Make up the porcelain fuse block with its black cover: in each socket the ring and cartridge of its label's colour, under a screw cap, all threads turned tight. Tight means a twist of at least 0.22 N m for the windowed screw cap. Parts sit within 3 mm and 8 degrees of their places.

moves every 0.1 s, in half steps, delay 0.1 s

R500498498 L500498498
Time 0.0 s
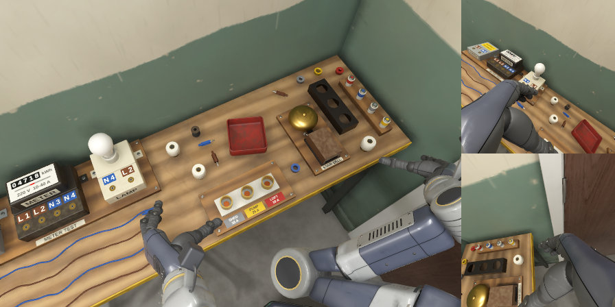C564 R589655321464568564592536514096t515488623i521606624m504606625r487607622l472604602e530665266 L475641289529561574595488472096t515512623i521394624m504394625r487393622l472396602e537663222

B504498497
B514492490
R500500500 B527484480
L498504508 B539476472
B546472467
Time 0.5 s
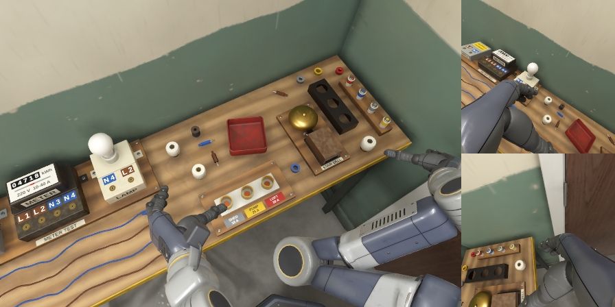C564 R594654327467567566593536511096t515488623i521606624m504606625r487607622l472604602e532665273 L478640299533560573594488468096t515512623i521394624m504394625r487393622l472396602e537663229

B548470465
B546472466
R502496490 B539476471
B528483479
B515491489
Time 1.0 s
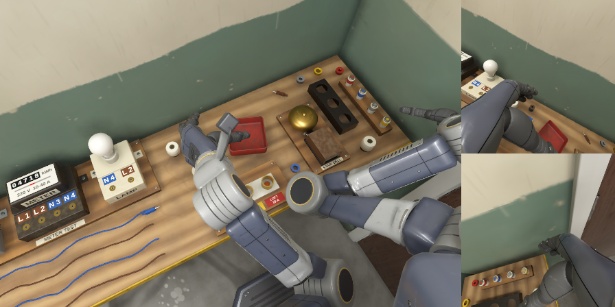C564 R609656352475568569593536499096t515488623i521606624m504606625r487607622l472604602e540665304 L491642338541561568589488457096t515512623i521394624m504394625r487393622l472396602e540663259

L499496487
hold
hold
hold
hold
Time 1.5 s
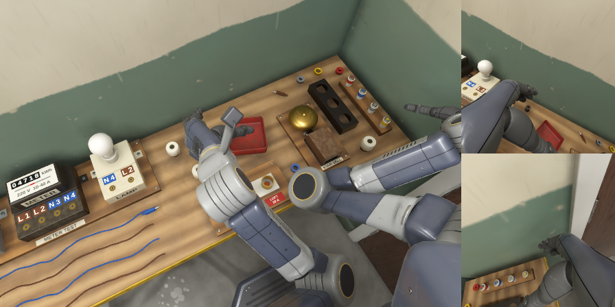C564 R610655351475568569593536498096t515488623i521606624m504606625r487607622l472604602e542665308 L492641339542561568589488456096t515512623i521394624m504394625r487393622l472396602e541663263

hold
hold
hold
hold
hold
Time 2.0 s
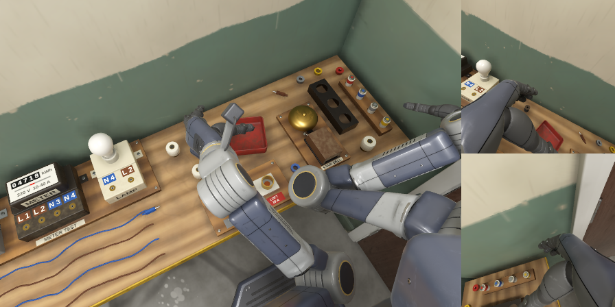C564 R610655352475568569593536498096t515488623i521606624m504606625r487607622l472604602e542665308 L492641340542561567589488456096t515512623i521394624m504394625r487393622l472396602e541663264

R500494498 L498496498
R500482500e500484498 L498482500e500482502
R498466498e499468496 L500464498e500464500
R499452496e500454502 L501452496e500454502
R499444496e500448510 L499446494e500450508
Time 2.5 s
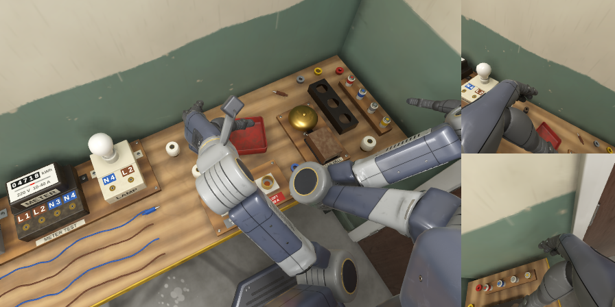C564 R610650352475568569593536498096t515488623i521606624m504606625r487607622l472604602e542661309 L492636340542561567589488456096t515512623i521394624m504394625r487393622l472396602e541659264

R498450498e499454504 L498452498e499454506
R498458498e500460498 L498458498e498458502
R500462498e499464494 L498464498e498462498
R501472496e499472485 L499472496e498470491
hold
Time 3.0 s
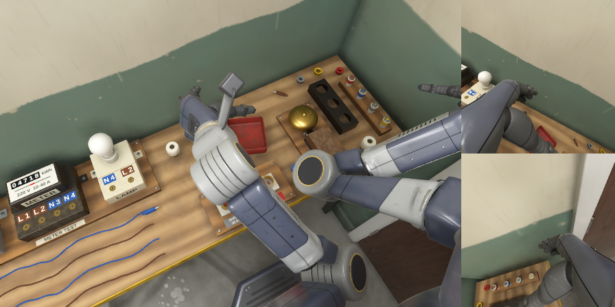C564 R610638353475568569593536498096t515488623i521606624m504606625r487607622l472604602e542649310 L492624340542561567589488456096t515512623i521394624m504394625r487393622l472396602e541647265

hold
hold
L500498500
hold
hold
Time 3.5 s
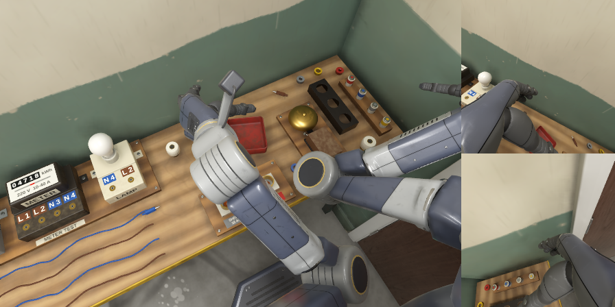C564 R610638352475568569593536498096t515488623i521606624m504606625r487607622l472604602e542648308 L492624340542561567589488456096t515512623i521394624m504394625r487393622l472396602e541645264

Ri499500500m500490500r500497501
Ri497500500m500466493r500476499l501488505
R498498498i495500500m501445471r501442481l504457504
Ri495500500m502450457r502440455l507437481
Rm502472461r503461449l506449456
Rm501492479r502489464l503477457
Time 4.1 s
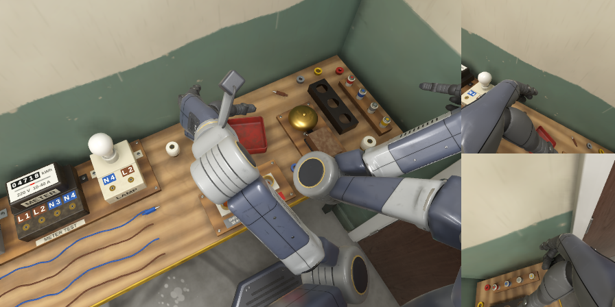C564 R610638352475568569593536498076t515488623i517605624m505552599r488551604l476562606e542648308 L492623340542561567589488456096t515512623i521394624m504394625r487393622l472396602e541645263

Rm501497492l500498474
Rm500500494r500500495l500501494
Rm500500496l501500498
Rl501500498
Rr500500499
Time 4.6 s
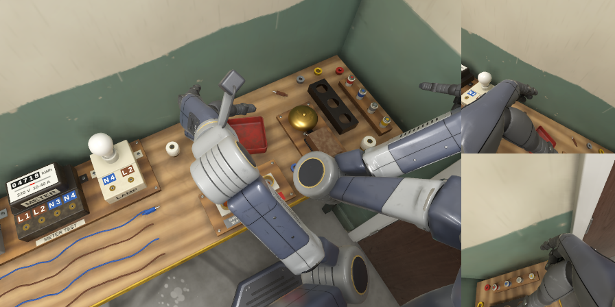C564 R610638352475568569593536498072t515488623i515605624m506544575r490540567l479538561e542648308 L492623340542561567589488456096t515512623i521394624m504394625r487393622l472396602e541645263

Rt500505502i500489502 L495502493
Rt500512502i500483502 L485508483
R498502502t500511501i500484501 L471518471
R491510512500498500500t500512500i500489500 L454532455502498500500
R484522527498492498500t500509500i500489500 L444540445503496503500
R476536546497484495500t500511500i500488500 L438544438
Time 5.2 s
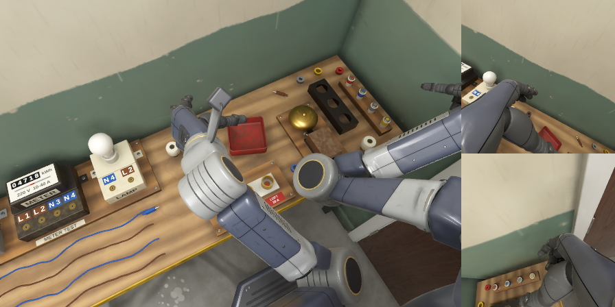C564 R610638353475568569593536498052t515499625i515588626m506544575r490540566l479539560e542649307 L488626336542561568589488456096t515512623i521394624m504394625r487393622l472396602e538649262

R471544559496478491500t500512500i500489500 L434548435502496502500
R467550571494474489500t500510500i500495500 L432550436503496503500e465542470
R466552574494470489500t500510500i500497500 L432548436503496503500e466540466
R466550574496468489500t500503500i500492499m500500499 L434548435503496503500e465538462
R466548573497468487500t500499500i500499500 L434548435503496503500e468534458
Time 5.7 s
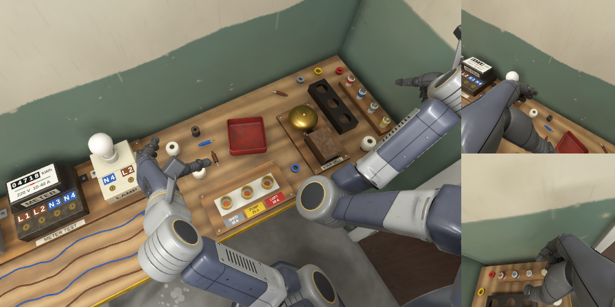C564 R601652370467573559594529517028t515516625i515575626m506544575r490540566l479539560e544656298 L469641318537560571591492459096t515512623i521394624m504394625r487393622l472396602e529661254

R467548571497468487500t500502499i500497499 L434548435503496503500e475526466
R469548569497468487500t500503500i500503500m500500501 L434548435503494505500e480518477
R469546569497466485500 L434550435503496503500e482514488
R469546569499466485500 L436550435503496503500e476512497
R467548571501468486500 L434548435503496503500e470512498
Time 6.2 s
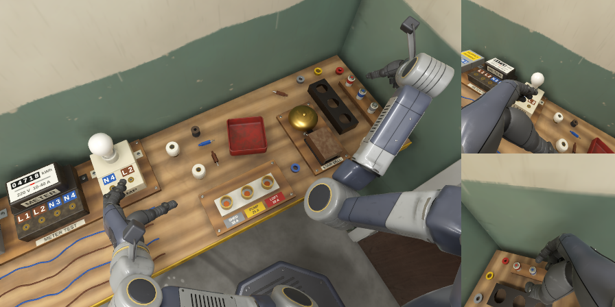C564 R591665390460580545588519545024t515519625i515572625m506544574r490540566l479539560e549659299 L451654301532558574593496462096t515512623i521394624m504394625r487393622l472396602e522668246

R465550570501468486500 L436548437502496502500e463516492
R465550570501466486500 L441542440502496502500e462516486
R464552572503468484500 L451536451502496502500e467516481
R464556572505470485500 L465526464
R465558568505470487500 L478518477
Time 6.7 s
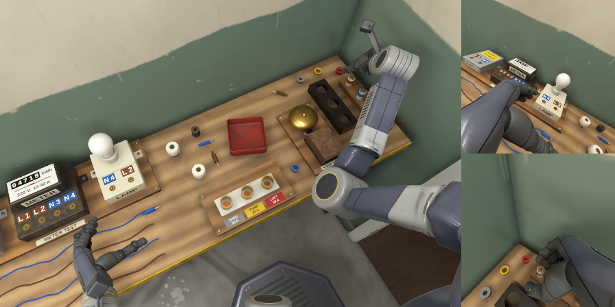C564 R581680409459585532572508569023t515520625i515573625m506544575r490540566l479539560e554659305 L434666285528557577594500466096t515512623i521394624m504394625r487393622l472396602e513671243

R469556559504474489500 L492508488
R474548548504482491500 L499500496
R483536531503488495500
R490524516503494497500
R495510505502498498500
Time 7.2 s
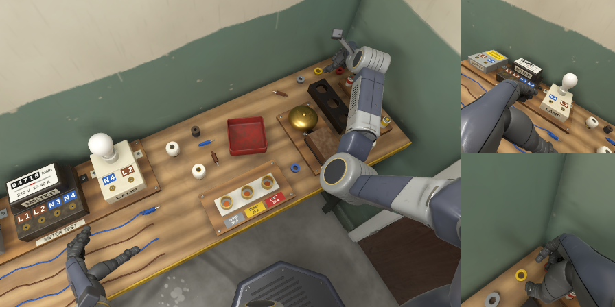C564 R573695423461588526556501583023t515520625i515573625m506544575r490540566l479539560e559657312 L431668282528557577594500466096t515512623i521394624m504394625r487393622l472396602e510673241

hold
hold
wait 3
R503496497
hold
hold
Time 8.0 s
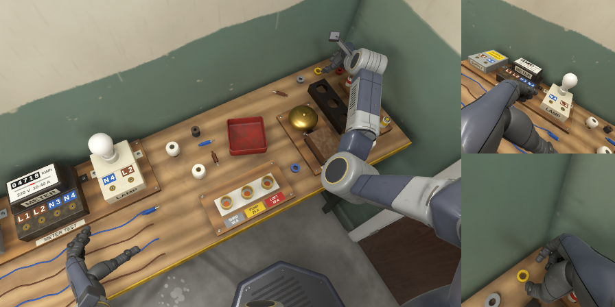C564 R573696423461588526555500583023t515520625i515573625m506544575r490540566l479539560e559657312 L431668282528557577594500466096t515512623i521394624m504394625r487393622l472396602e511673241

R493514503
R486532509
R481540510
R481538510
R486530507500500500500
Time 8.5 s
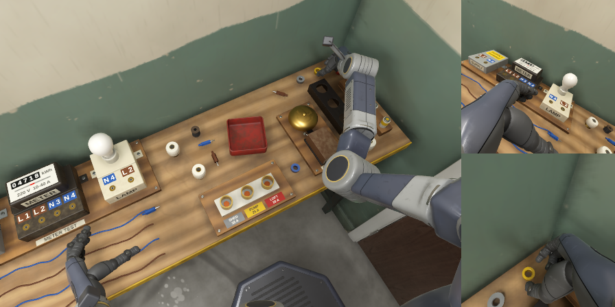C564 R570703425461588526555500583023t515520625i515573625m506544575r490540566l479539560e560657313 L431668282528557577594500466096t515512623i521394624m504394625r487393622l472396602e511673241

R491520504t500505500i500497500
R496510501500498500500t500513499i500489500
hold
Rt499505500i500490500
R501500496500502500500t499501499i500498499
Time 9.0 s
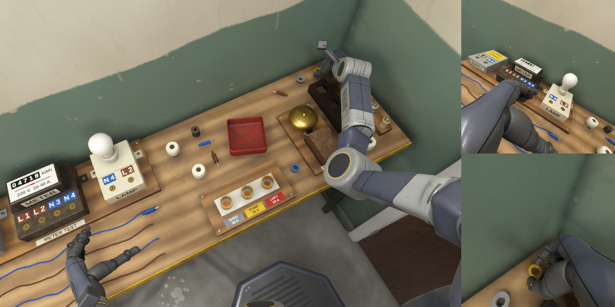C564 R568707427461588525555500584011t516529624i515566626m506544575r490540566l479539560e561656314 L431668282528557577594500466096t515512623i521394624m504394625r487393622l472396602e511673241

Rt500507498i501491497m500500498r500500498l500501498
Rt501515495i502487495m500500497r500500497l500500497
R500500498t501517495i502485495r500500497l501500497
Rt501517495i502485495m500500497r500500497l501500497
R502496498m500500497r500500497
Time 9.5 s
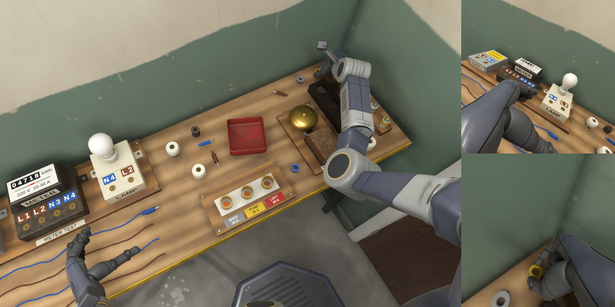C564 R568707427461588526555500583010t516529624i515564625m506544572r490540563l479539557e560657314 L431668282528557577594500466096t515512623i521394624m504394625r487393622l472396602e511673241

R501484496m500500497r500500497l500500498
R496470491m500500497r500500497l500500498
R483458472500496500500
R472450451500494500500m500500497r500501497l500501498e474514460
R460450430500492500500
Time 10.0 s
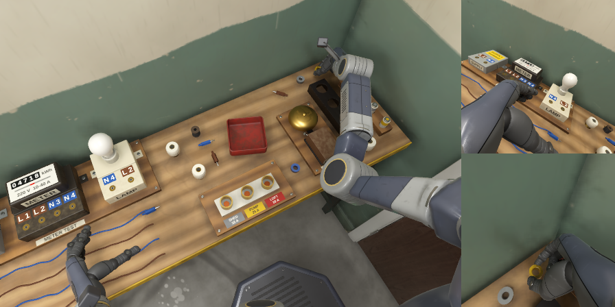C564 R565701423461588525554500584010t515529624i515564625m506544568r490540559l479539554e558658311 L431668282528558577594500466096t515512623i521394624m504394625r487393622l472396602e511673241

R452458416500488500500m500500497l500501498
R449464411500486500500
R448468409500486500500m500500497r499501499l500501499
R446474409500486502500
R446476409500486502500
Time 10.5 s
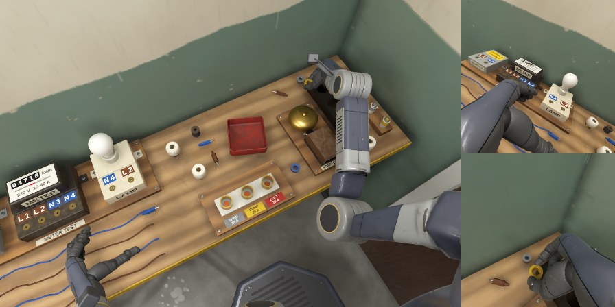C564 R552691400459589521545499589010t515529624i515564625m507544564r490541557l478541552e556666292 L431668282528557577594500466096t515512623i521394624m504394625r487393622l472396602e511673241

R446478407498486502500m500501499r500502499l500501499
R445480404498486500500
R444484406498484500500
R446486407498484502500
R445488404500484502500 L502498498
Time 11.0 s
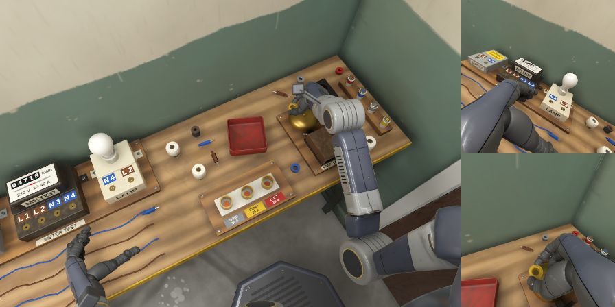C564 R538685375456589515533500595010t515529624i515564625m507545562r490543556l478542551e568673274 L431668282528557577594500466096t515512623i521394624m504394625r487393622l472396602e511673241

R445490404500484500500
R444492406498484500500
R444494406498486502500
R445498404498486502500
R447500405500486500500
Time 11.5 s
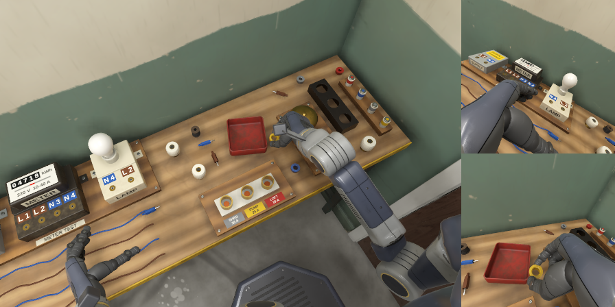C564 R523683349454588509519500598010t515529624i515564625m507545562r490543556l478542551e587676268 L431668282528557577594500466096t515512623i521394624m504394625r487393622l472396602e511673241

R447504405500486500500
R446510407498488500500
R450518416498490500500
R458524430500490500500
R474528451
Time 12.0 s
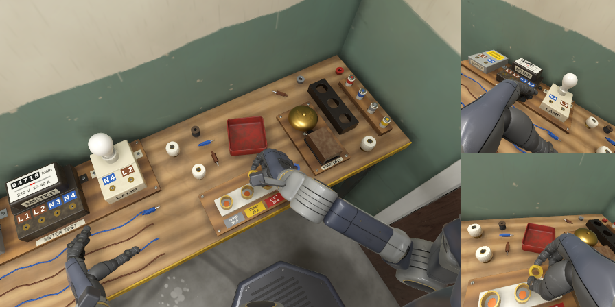C564 R509686325454589504509500600010t515529624i515564625m507545562r490543556l478542551e596676270 L431668282528557577594500466096t515512623i521394624m504394625r487393622l472396602e511673241

R487528475500496502500
R496518489
hold
hold
hold
R502510500
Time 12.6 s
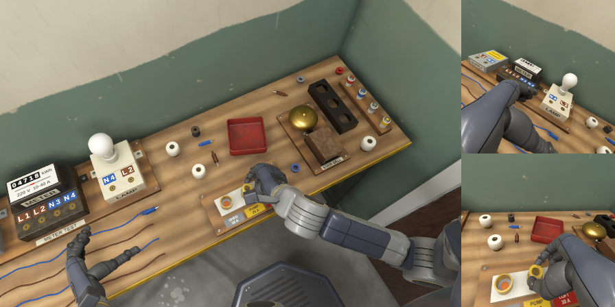C564 R506691319453588503506500600010t515529624i515564625m507545562r490543556l478542551e599676271 L431668282528557577594500466096t515512623i521394624m504394625r487393622l472396602e511673241

R502522500
R504524501
R504518501
R502510498
hold
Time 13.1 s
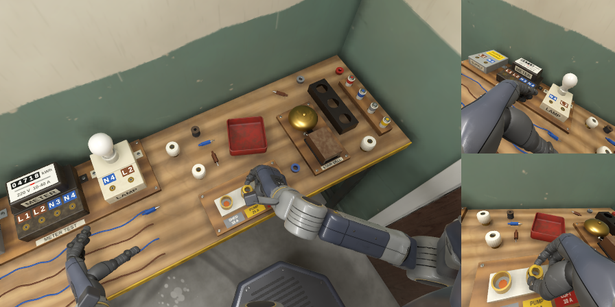C564 R506695320453588503506500600010t515529624i515564625m507545562r490543556l478542551e601675272 L431668282528557577594500466096t515512623i521394624m504394625r487393622l472396602e511673241

R500500498
hold
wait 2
Rt501508498i501493498e501500506
R500502498t500499500i500499500
Rt500498500i500501500
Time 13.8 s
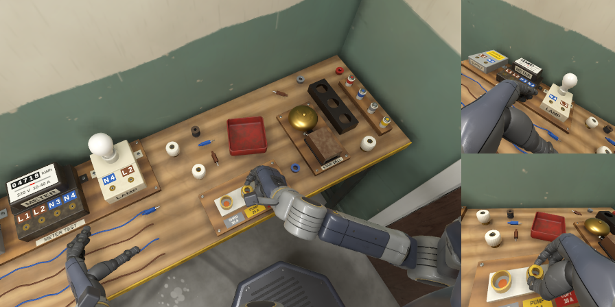C564 R506696320453588503506500600011t515529624i515564625m507545562r490543556l478542551e601675272 L431668282528557577594500466096t515512623i521394624m504394625r487393622l472396602e511673241

Rt500497500i500502500
Rt500497500i500504500
Rt500496500i500506500m500499503r500499502l500499501
Rt500496500i500507500m500498507r500497503l501497503
Rm500499509r500498506l500499504
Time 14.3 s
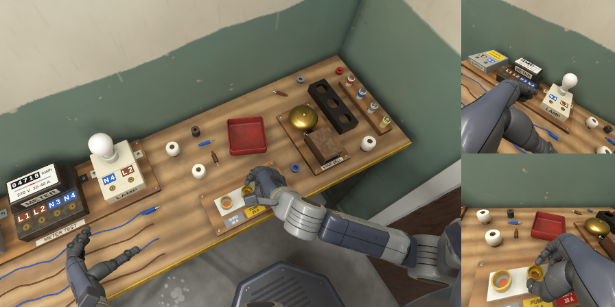C564 R506696320453588503506500600017t515524624i515568625m507545563r490543556l478542551e601675273 L431668282528557577594500466096t515512623i521394624m504394625r487393622l472396602e511673241

Rm500499507r500499504l500499503
Rt500498501i500501501m500501505l501499506
R502482498r500500502 L488500491
R503464503t500499500r500500502 L469500483
R518454520500504498500m500500501r500500502 L451500473
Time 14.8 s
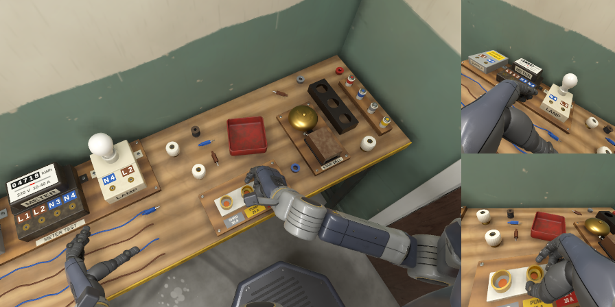C564 R506695320453588503506500600023t515520625i515574626m507544573r490541562l479539558e601675273 L430668282528557577594500466096t515512623i521394624m504394625r487393622l472396602e509673240

R536452542499508496500r500500502 L438498466
R550460562499512496500r500500502 L444498468
R560470572499514496500r500500502 L460498477
R567478580499516494500 L480498490
R568482582499518494500
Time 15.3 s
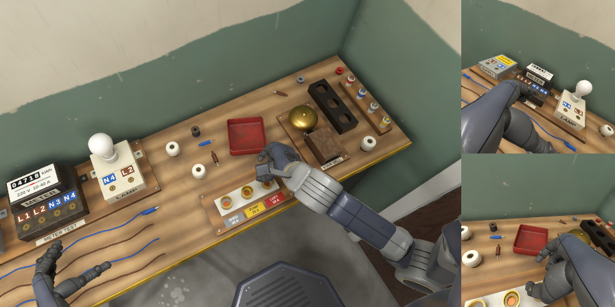C564 R516684333456590505514501599023t515520624i515573626m507544574r490540565l479539559e595676269 L416668274528557577594499466096t515512623i521394624m504394625r487393622l472396602e494676216

R569488580500518492500
R569492580500518492500
R567494580499520494500e424494502
R567494580499520494500
R565496579498520491500
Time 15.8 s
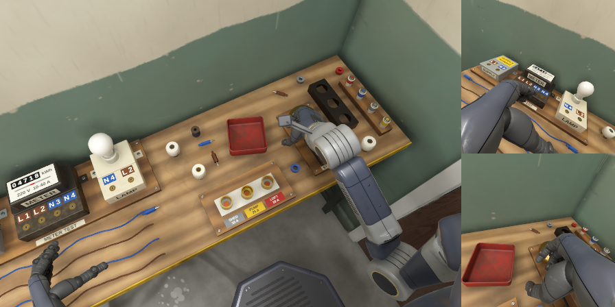C564 R534681356464593511531501595023t515520624i515573626m507544574r490540566l479539559e580676268 L415668274528557577594500466096t515512623i521394624m504394625r487393622l472396602e494676214

R566498582498522491500 L502498498
R566500582498522491500
R566502582498520491500
R566504582497520493500
R566506582497520493500
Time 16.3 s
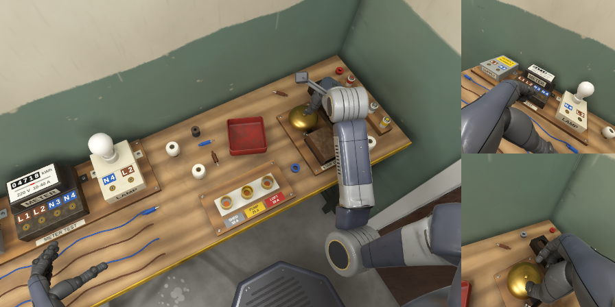C564 R550681376472595513546501589023t515520624i515573626m507544574r490540566l479539559e558670279 L415668274528557577594500466096t515512623i521394624m504394625r487393622l472396602e494676214

R564506581498520491500
R564508581497520493500
R564512581497520493500
R564514581497518493500
R563518581499518494500e508458577
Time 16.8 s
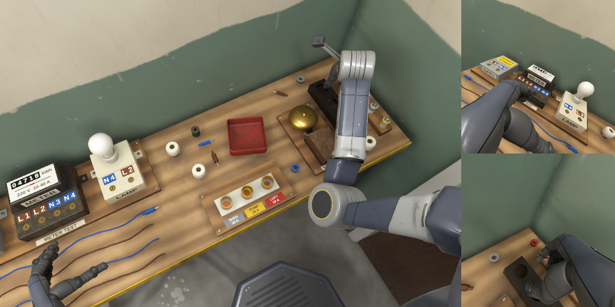C564 R570684401481597513563501578023t515520624i515573626m507544574r490540566l479539559e551660300 L415668274528557577594500466096t515512623i521394624m504394625r487393622l472396602e494676215

R561524580499516494500
R554530573499514496500
R546534563499512496500
R530534543498510498500
R513530523500506498500
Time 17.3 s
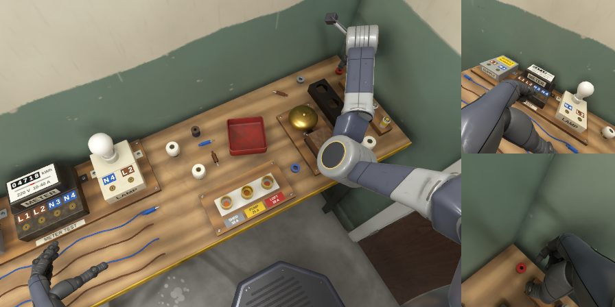C564 R585691422487598512573501568023t515520624i515573626m507544574r490540566l479539559e557649320 L416668274528557577594500466096t515512623i521394624m504394625r487393622l472396602e494676215

R504520509
hold
R498500498
hold
hold
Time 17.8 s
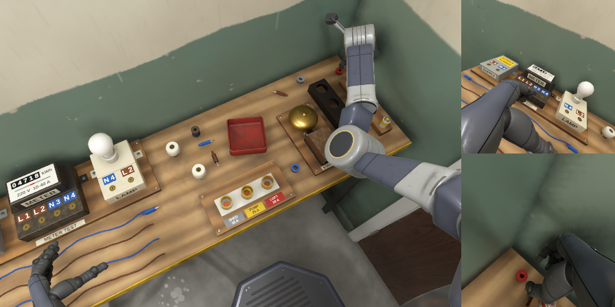C564 R587695425489599513575500566023t515520624i515573626m507544574r490540566l479539559e560648323 L416668274528557577594500466096t515512623i521394624m504394625r487393622l472396602e494676215

hold
R498516502
R493534505
R493544505
R495544503
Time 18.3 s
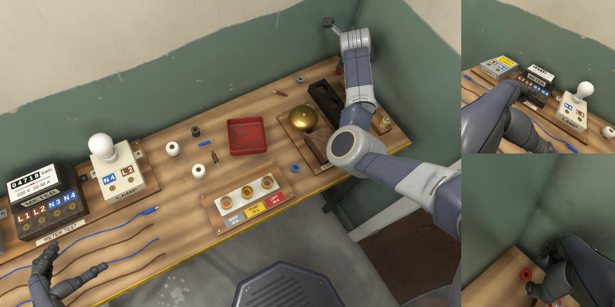C564 R586700426489599513575500566023t515520624i515573626m507544574r490540566l479539559e561648323 L416668274528557577594500466096t515512623i521394624m504394625r487393622l472396602e494676215

R498534502
R498522502t500504500i500495500
R500510500t500511500i500487500
R500502498500498500500t500511500
R500500498500500500500t500509500i500493499
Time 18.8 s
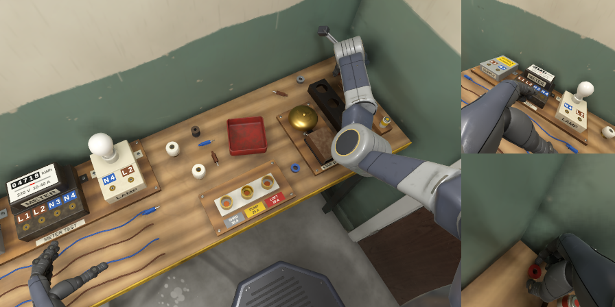C564 R585707427489599513575500566014t515527624i515567626m507544574r490540566l479539559e564649324 L416668274528557577594500466096t515512623i521394624m504394625r487393622l472396602e494676215

Rt500501499i501495498
Rt501507498i502488497m500500499r500500499l500501499
Rt501513496i503482495m500500497r500500497l500500497
Rt502517495i503481494l501500497
Rt502518495m500500497r500500497l501500497
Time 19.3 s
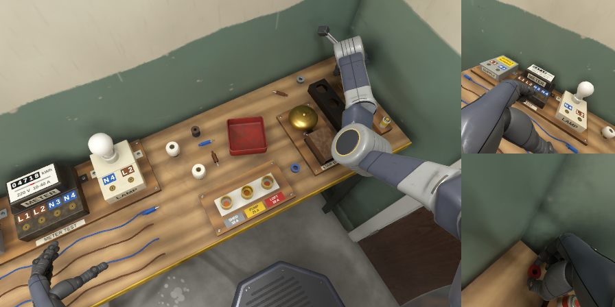C564 R585707427489599513575500566011t515527624i515563626m507544573r490540565l479539558e564649324 L416668274528557577594500466096t515512623i521394624m504394625r487393622l472396602e494676215

R501498496m500500497r500500497l501501498
R499486496m500500497l500500498
R496470491m500500497r500500497l500500498
R485456476500494500500
R473452455500488500500m500500497r500501497l500501498e458518458
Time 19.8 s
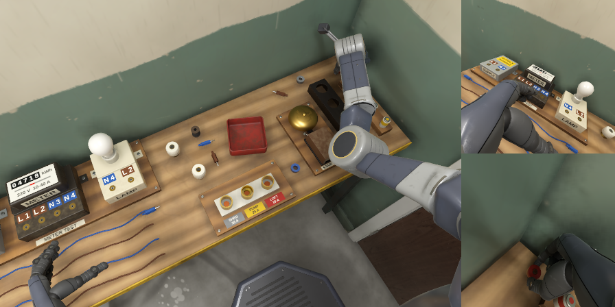C564 R584703426489599513575500566011t515528624i516562626m507544568r490540560l479539554e563649323 L416668274528558577594500466096t515512623i521394624m504394625r487393622l472396602e494676215

R459452434500484500500
R451456422500480500500m500500497l500501498
R446464417500476500500t501518494m500500497r499501498
R445470415500474500500
R445474415498472500500
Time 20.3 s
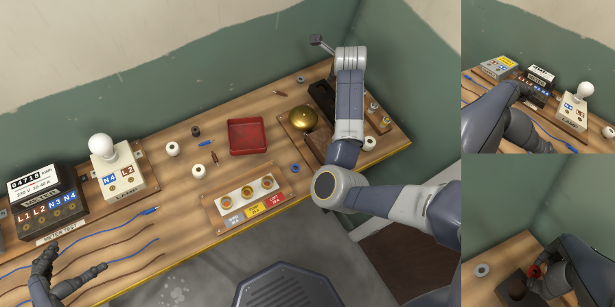C564 R572692407487598511561499579010t515528624i515563626m507544564r490542557l479541552e553658306 L415668274528557577594500466096t515512623i521394624m504394625r487393622l472396602e494676215

R445476415498472502500m500501499r500502499l500501499
R443478412498472502500
R443482412498470502500
R441484412498470500500
R441486412500470500500e536526438
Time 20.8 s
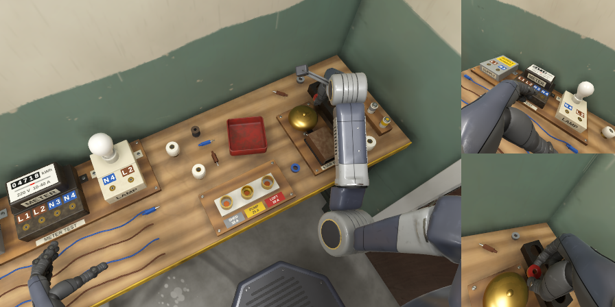C564 R556686383484599507538500592011t515528624i515563626m507545562r490543556l478542550e557668286 L415668274528557577594500466096t515512623i521394624m504394625r487393622l472396602e494676215

R441488412500470502500
R443490412498470502500
R443494412498472502500
R442496410498472500500
R442498410498472500500
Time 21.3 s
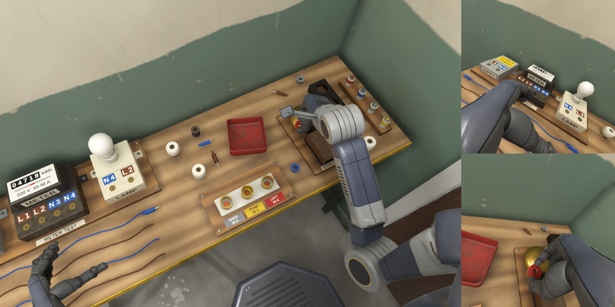C564 R542683362483598503515499599011t515528624i515563626m507545562r490543556l478542550e570674271 L415668274528557577594500466096t515512623i521394624m504394625r487393622l472396602e494676214

R441502412498474502500
R441508412498474502500
R443512412498476500500
R449518422498480500500
R459524434498484502500
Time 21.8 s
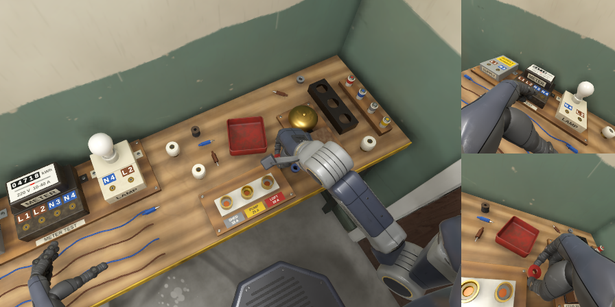C564 R524684335483599498488500599011t515528624i515563626m507545562r490543556l478542550e587676268 L415668274528557577594500466096t515512623i521394624m504394625r487393622l472396602e494676214

R473530455500488502500
R487528477500492500500
R496516491
R500506498
hold
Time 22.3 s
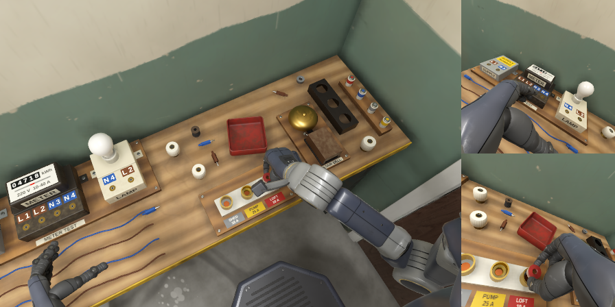C564 R519691327483599497480500598011t515528624i515563626m507545562r490543556l478542550e595676269 L415668274528557577594500466096t515512623i521394624m504394625r487393622l472396602e494676214

hold
hold
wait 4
R504512499
R506522499502500500500
R506522499
